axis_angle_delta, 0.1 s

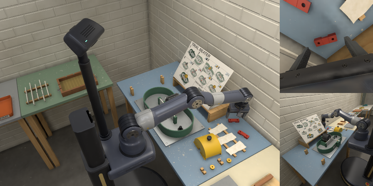R 745 -93 59, 7 13 -99, -87 50 0, 90. Base. Camera -169 -756 1212, 28 69 -67, 90 -44 -7

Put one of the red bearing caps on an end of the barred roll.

position: 0.2 0.2 -1.2; rotation: 0.91 -0.42 0.00 0.5
base: 0.0 0.0 0.0
